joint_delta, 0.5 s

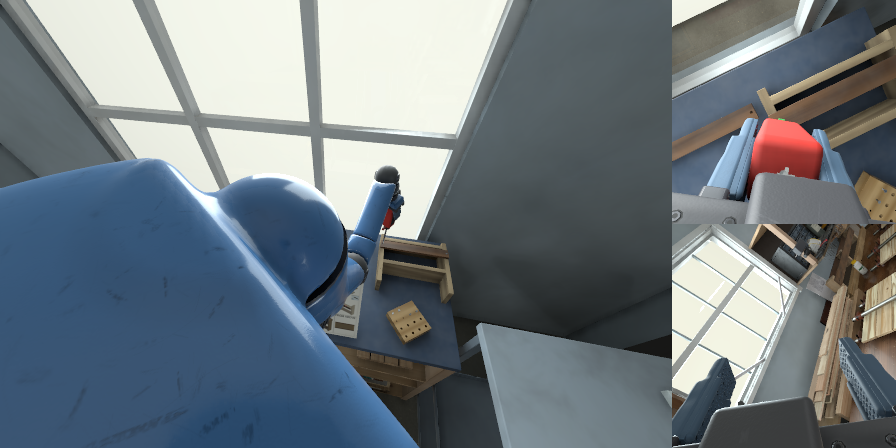R joints 72 60 125 -24 -96 41, 167 -762 1669, -9 -100 -1, -72 7 -69, 94. L joints 37 34 87 8 -101 -20, 579 548 1143, 35 9 -93, 24 -97 0, 46. Torso joints 835. Base. Head 62 46. Camera 67 69 1763, 33 61 -72, 88 -47 0

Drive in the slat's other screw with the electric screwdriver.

R495502502494498497500 L501498483500515494490 B500500500
